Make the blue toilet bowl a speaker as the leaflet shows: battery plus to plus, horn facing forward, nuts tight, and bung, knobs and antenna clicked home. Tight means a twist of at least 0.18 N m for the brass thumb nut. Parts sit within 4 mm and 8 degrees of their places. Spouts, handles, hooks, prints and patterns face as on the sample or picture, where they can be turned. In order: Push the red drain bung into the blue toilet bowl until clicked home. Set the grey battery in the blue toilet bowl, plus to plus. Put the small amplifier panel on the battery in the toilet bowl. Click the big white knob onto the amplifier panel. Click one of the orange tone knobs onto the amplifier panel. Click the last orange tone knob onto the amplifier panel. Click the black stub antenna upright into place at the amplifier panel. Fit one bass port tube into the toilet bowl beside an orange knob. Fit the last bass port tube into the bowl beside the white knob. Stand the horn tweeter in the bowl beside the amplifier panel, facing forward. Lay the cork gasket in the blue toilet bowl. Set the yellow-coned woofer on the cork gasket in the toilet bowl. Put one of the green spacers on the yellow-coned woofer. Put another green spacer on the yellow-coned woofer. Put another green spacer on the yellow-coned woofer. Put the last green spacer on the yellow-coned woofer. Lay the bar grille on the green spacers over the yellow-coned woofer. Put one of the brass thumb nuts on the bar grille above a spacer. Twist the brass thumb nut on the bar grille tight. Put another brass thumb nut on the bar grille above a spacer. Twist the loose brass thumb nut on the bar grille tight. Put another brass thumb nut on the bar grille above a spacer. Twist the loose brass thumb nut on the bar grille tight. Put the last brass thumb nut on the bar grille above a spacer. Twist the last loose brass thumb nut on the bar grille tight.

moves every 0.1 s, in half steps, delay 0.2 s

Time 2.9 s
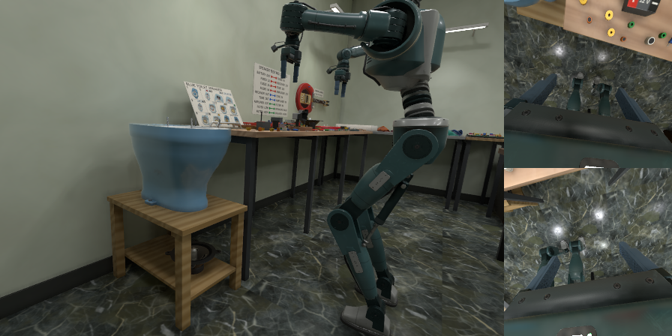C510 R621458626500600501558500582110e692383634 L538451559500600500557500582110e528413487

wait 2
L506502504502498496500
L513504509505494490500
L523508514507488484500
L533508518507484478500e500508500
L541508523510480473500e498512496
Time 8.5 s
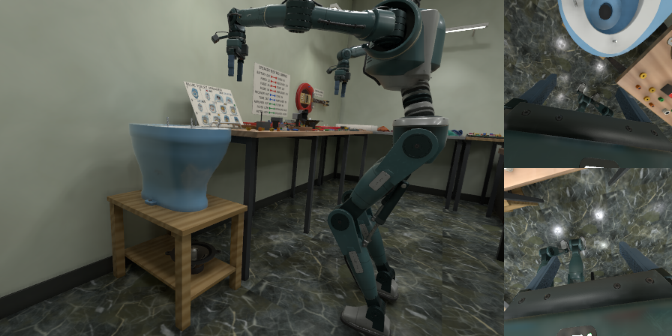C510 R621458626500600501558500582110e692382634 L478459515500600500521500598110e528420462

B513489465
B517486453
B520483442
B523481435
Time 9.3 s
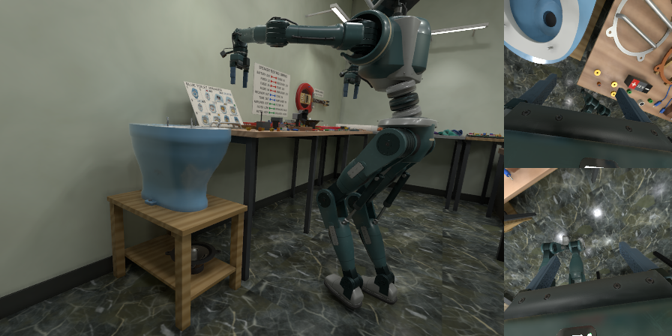C510 R649458648500600501578500563110e723382635 L481459579500600500547500588110e515420520

B524479431
B521481438
B518484446
B515488457
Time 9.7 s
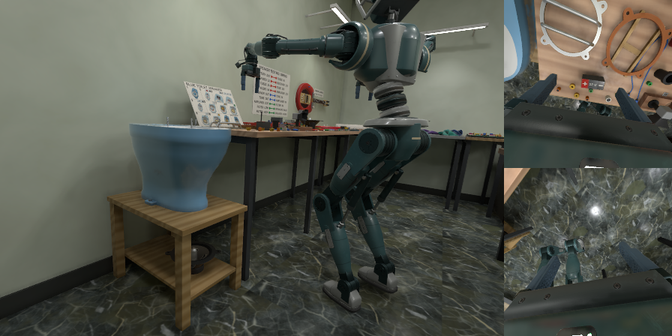C510 R674458659500600501590500544110e743383631 L496459628500600500565500576110e516420562

B511492470
B506496484
B503499492
B505500489
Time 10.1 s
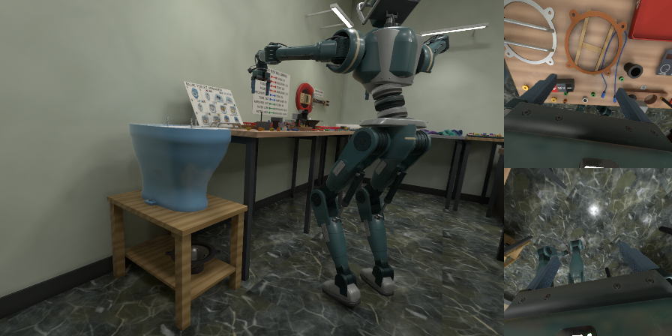C510 R689458662500600500594500534110e752383627 L509459653500600500573500568110e519420581

B511500477
B518499462
B524498450
B528497440
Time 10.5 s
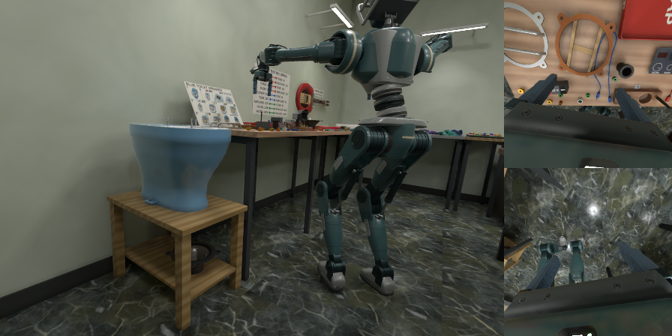C510 R693458662500600501596500529110e755382624 L512459662500600501576500564110e520420593

B531497432
B534497428
B535497425
B535496425
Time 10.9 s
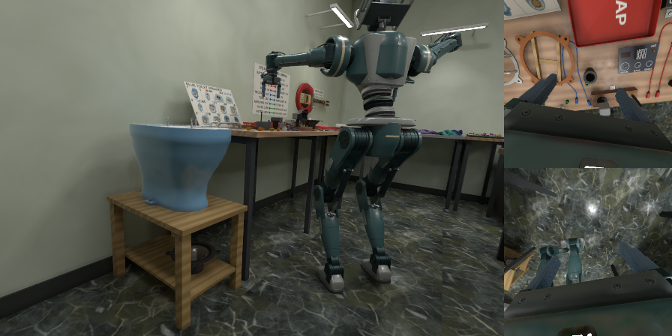C510 R710458664500600501599500511110e764382614 L532459698500600500587500549110e527420630

B533496427
B531497433
B527498441
B523498451
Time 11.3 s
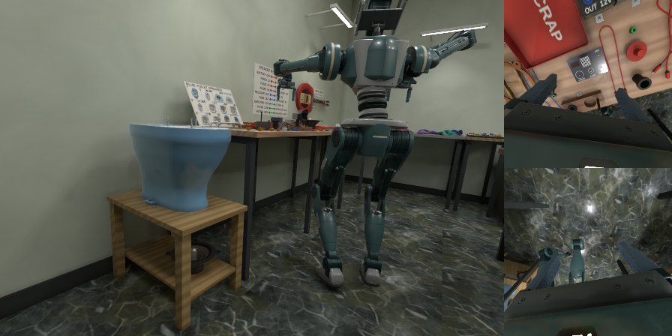C510 R730458663500600500599500488110e771383602 L564459735500600500596500529110e544420669

B517499462
B511500475
B505500488
hold
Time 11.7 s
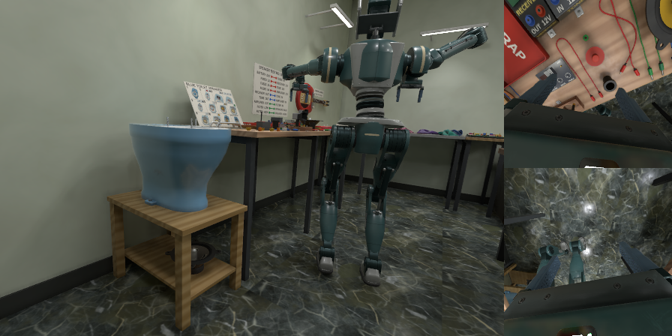C510 R742458660500600500597500475110e774383595 L587459753500600500599500515110e556420688

hold
hold
hold
hold
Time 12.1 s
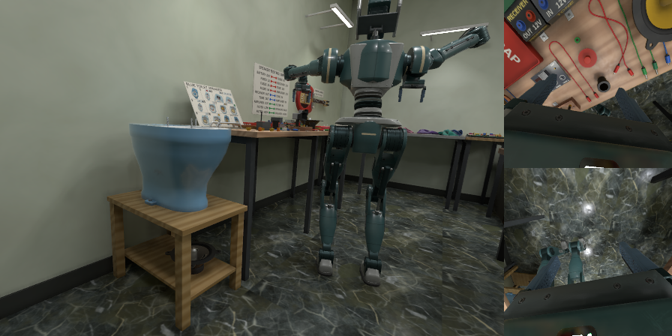C510 R743458659500600500596500474110e774382594 L589459754500600500599500514110e556420689

L500510502500496500500
L498522504500490500460
L496544506500484500460
L495560508500480500460
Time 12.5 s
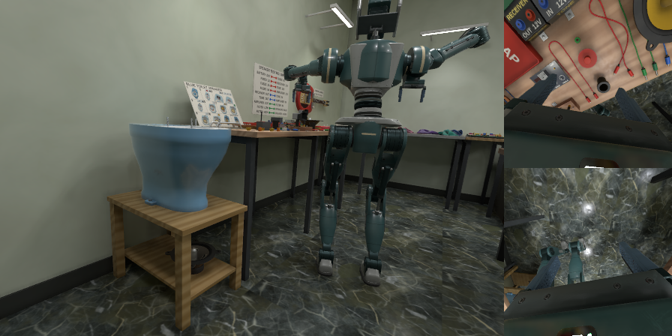C510 R743458659500600500596500474110e774382594 L589462755500600500598500517108e556421689

L495570508500480500460
L497570508500480500460
L497570508500482500468
L498566506500484500500
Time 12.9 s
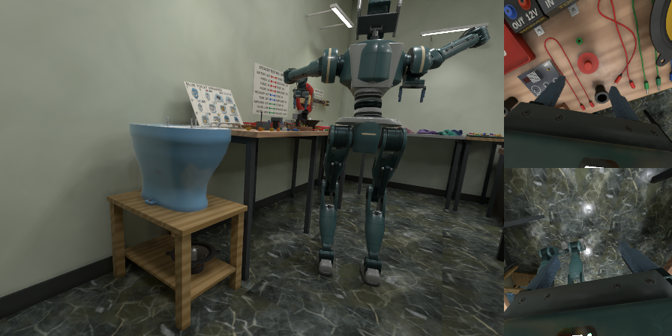C510 R743458659500600500596500474110e774382594 L588477757500600500594500534068e557427689

L500554502
L500542500
L500534500
L500530500
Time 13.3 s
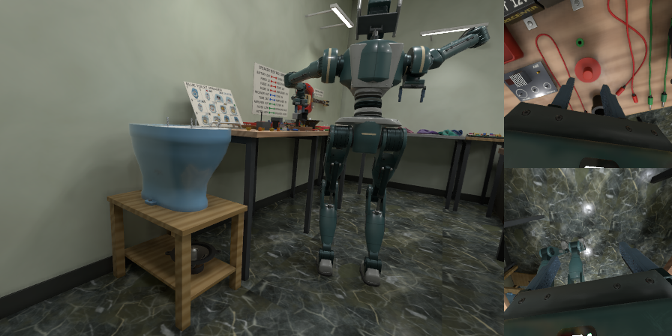C510 R743458659500600500596500474110e774382594 L588488757500600500592500539049e558432689

L500518500
Le500492502
hold
hold
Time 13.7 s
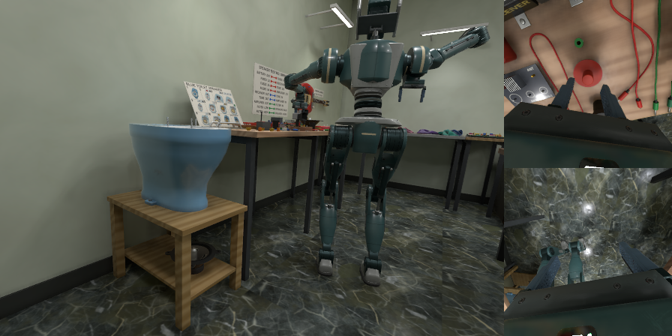C510 R743458659500600500596500474110e774382594 L588492757500600500592500538049e558433689

hold
L500514500500498500500
L500528500500498500486
L500540500
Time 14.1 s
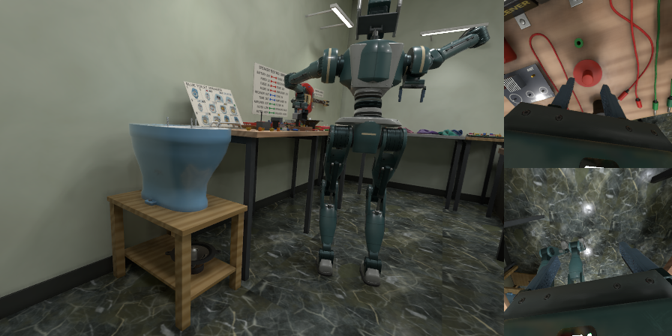C510 R743458659500600500596500474110e774382594 L588493757500600500592500539049e558432689

L500540500
L500534500
L500526500
L500514500
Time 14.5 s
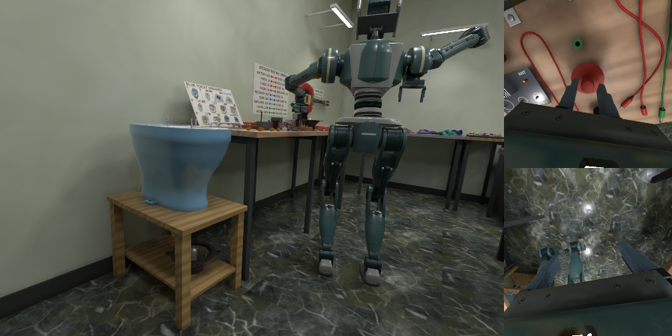C510 R743458659500600500596500474110e774382594 L587501757500600500592500539035e560436689

hold
hold
L500500500500500500474
hold
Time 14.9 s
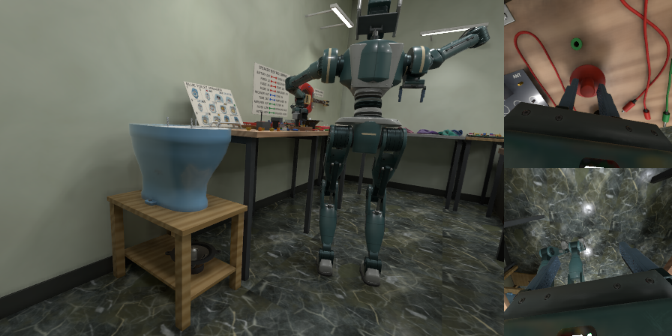C510 R743458659500600500596500474110e774382594 L587503758500600500592500539035e560437689

hold
hold
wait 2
L500484500
L498464500
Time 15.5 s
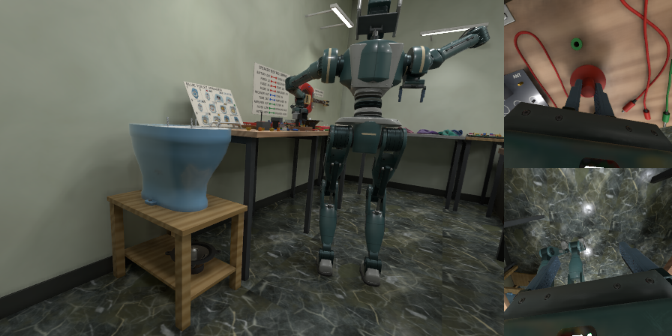C510 R743458659500600500596500474110e774382594 L587503758500600500592500539023e560437689

L490440493
L479428485500502500500
L458430469
L441442456
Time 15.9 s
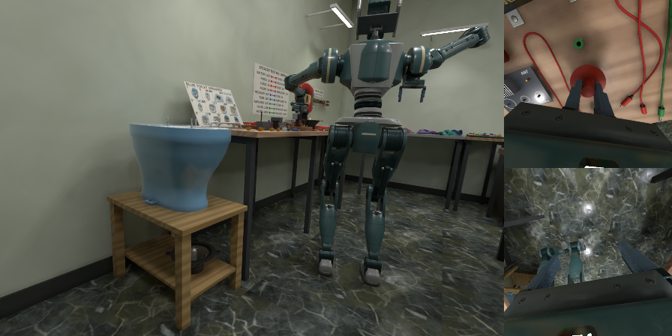C510 R743458659500600500596500474110e774382594 L586493757500600500592500539023e555432687

L429458447
L424472443500502500500
L420486441
L420494441498502500500
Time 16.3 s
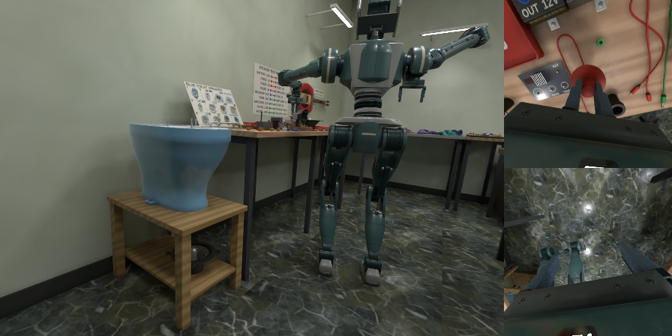C510 R743458659500600500596500474110e774382594 L573482747500600501592500538023e541428677

L420498441498502500500
L420500439
L424500443500502500500
L431500447
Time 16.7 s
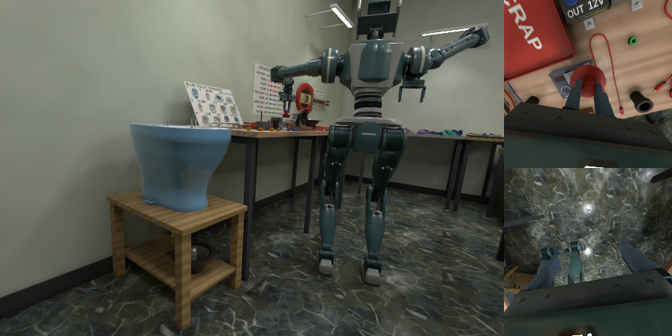C510 R743458659500600500596500474110e774382594 L556481734500600500593500537023e529425662

L446500460
L464500474
L483500487
hold
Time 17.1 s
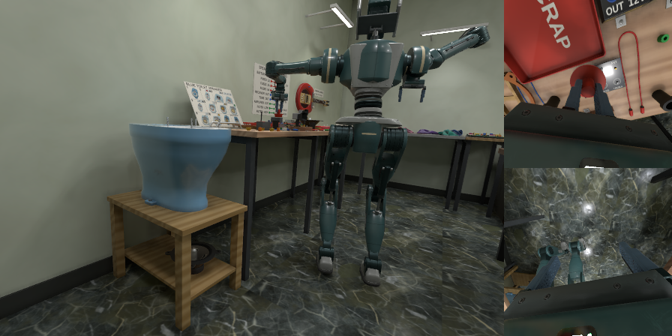C510 R743458659500600500596500474110e774382594 L542481724500600500593500536023e524422651

hold
B499500501
B493504506
B483511514
L496498498 B471518524
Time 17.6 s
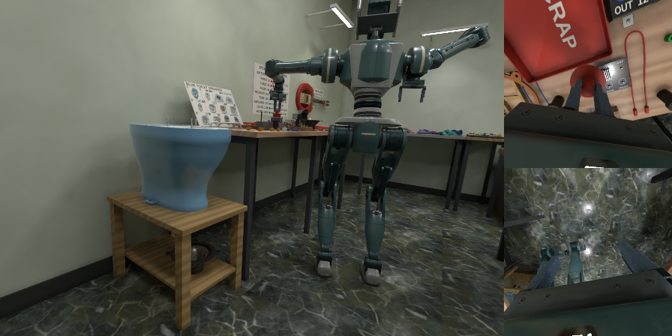C510 R742458659500600500597500474110e773382594 L541481722500600500593500536023e522421649

B460524532
B452528538
B449530541
B449530542
